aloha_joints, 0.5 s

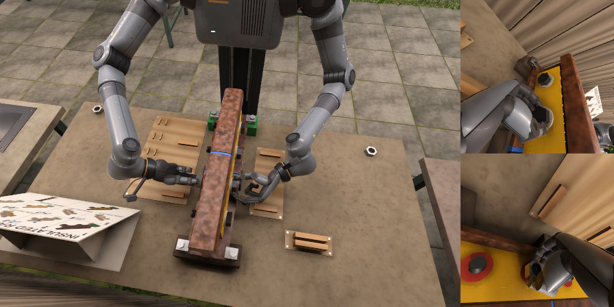R joints 37 44 -42 81 113 -75 126, 555 -66 112, 2 100 0, -41 1 -91, 30, tips 17 23 123, 26 69 124, 6 69 124, -14 43 57. L joints 6 34 -24 103 86 -35 58, 554 66 114, 0 -100 -1, -86 -1 51, 30, tips 18 -22 123, 26 -69 125, 6 -68 124, -14 -42 57. Torso joints 697. Base. Camera 840 87 795, -51 -8 -86, -15 99 0
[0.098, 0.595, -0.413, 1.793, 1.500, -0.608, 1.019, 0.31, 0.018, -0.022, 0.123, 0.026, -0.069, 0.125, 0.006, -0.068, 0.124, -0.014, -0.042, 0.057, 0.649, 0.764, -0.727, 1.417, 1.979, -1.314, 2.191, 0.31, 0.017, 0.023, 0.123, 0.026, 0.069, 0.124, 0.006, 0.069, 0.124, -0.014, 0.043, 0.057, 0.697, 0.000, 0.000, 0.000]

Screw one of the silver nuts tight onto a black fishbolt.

[0.039, 0.440, -0.280, 1.704, 1.769, -0.624, 0.345, 0.16, 0.021, -0.053, 0.113, 0.025, -0.053, 0.120, 0.006, -0.053, 0.118, -0.013, -0.042, 0.056, 0.815, 0.583, -0.746, 0.978, 2.178, -1.682, 2.454, 0.16, 0.021, 0.054, 0.113, 0.025, 0.053, 0.120, 0.006, 0.053, 0.118, -0.013, 0.043, 0.057, 0.697, 0.000, 0.000, 0.000]
